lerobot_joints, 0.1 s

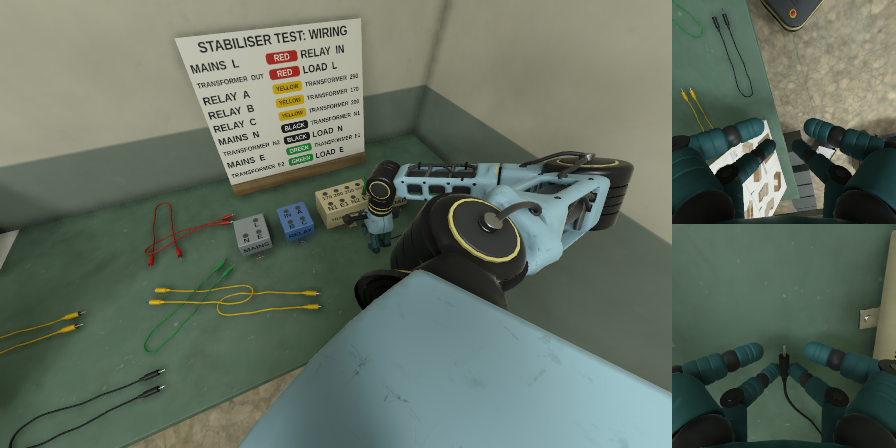R joints 102 124 -127 124 68 -71 50, 230 -473 38, 0 0 -100, 72 -69 0, 33, tips 19 -24 109, 19 24 109, -19 12 130, -19 -11 130. L joints 132 62 -118 97 110 -98 -16, 460 331 331, 0 0 -100, -67 74 0, 32, tips 19 24 109, 19 -24 109, -19 -17 131, -19 16 131. Torso joints 772. Base. Head -57 50. Camera 93 -65 618, 34 -54 -77, -84 -54 0
{"right_j1.pos": 101.5, "right_j2.pos": 123.6, "right_j3.pos": -127.5, "right_j4.pos": 124.0, "right_j5.pos": 68.1, "right_j6.pos": -71.2, "right_j7.pos": 50.2, "right_grip.pos": 29, "right_thumb_x.pos": 18.6, "right_thumb_y.pos": -24.3, "right_thumb_z.pos": 108.9, "right_index_x.pos": 18.6, "right_index_y.pos": 24.4, "right_index_z.pos": 109.3, "right_middle_x.pos": -18.6, "right_middle_y.pos": 11.7, "right_middle_z.pos": 130.4, "right_ring_x.pos": -18.6, "right_ring_y.pos": -11.2, "right_ring_z.pos": 130.3, "left_j1.pos": 132.3, "left_j2.pos": 62.2, "left_j3.pos": -118.1, "left_j4.pos": 97.4, "left_j5.pos": 109.8, "left_j6.pos": -97.9, "left_j7.pos": -15.9, "left_grip.pos": 28, "left_thumb_x.pos": 18.6, "left_thumb_y.pos": 23.8, "left_thumb_z.pos": 109.4, "left_index_x.pos": 18.6, "left_index_y.pos": -24.1, "left_index_z.pos": 109.1, "left_middle_x.pos": -18.6, "left_middle_y.pos": -16.5, "left_middle_z.pos": 130.7, "left_ring_x.pos": -18.6, "left_ring_y.pos": 16.3, "left_ring_z.pos": 130.6, "t1.pos": 772.3, "forward.pos": 0.0, "left.pos": 0.0, "turn_left.pos": 0.0, "pan.pos": -57.2, "tilt.pos": 50.4}

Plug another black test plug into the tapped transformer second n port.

{"right_j1.pos": 98.5, "right_j2.pos": 117.5, "right_j3.pos": -129.3, "right_j4.pos": 120.9, "right_j5.pos": 68.7, "right_j6.pos": -65.5, "right_j7.pos": 47.0, "right_grip.pos": 29, "right_thumb_x.pos": 18.6, "right_thumb_y.pos": -24.4, "right_thumb_z.pos": 109.0, "right_index_x.pos": 18.6, "right_index_y.pos": 24.5, "right_index_z.pos": 109.4, "right_middle_x.pos": -18.6, "right_middle_y.pos": 4.2, "right_middle_z.pos": 127.6, "right_ring_x.pos": -18.6, "right_ring_y.pos": -4.0, "right_ring_z.pos": 127.6, "left_j1.pos": 132.4, "left_j2.pos": 62.2, "left_j3.pos": -118.1, "left_j4.pos": 97.5, "left_j5.pos": 109.8, "left_j6.pos": -98.0, "left_j7.pos": -15.8, "left_grip.pos": 29, "left_thumb_x.pos": 18.6, "left_thumb_y.pos": 24.0, "left_thumb_z.pos": 109.5, "left_index_x.pos": 18.6, "left_index_y.pos": -24.4, "left_index_z.pos": 109.3, "left_middle_x.pos": -18.6, "left_middle_y.pos": -16.5, "left_middle_z.pos": 130.7, "left_ring_x.pos": -18.6, "left_ring_y.pos": 16.2, "left_ring_z.pos": 130.6, "t1.pos": 771.6, "forward.pos": 0.0, "left.pos": 0.1, "turn_left.pos": 0.0, "pan.pos": -57.2, "tilt.pos": 50.4}
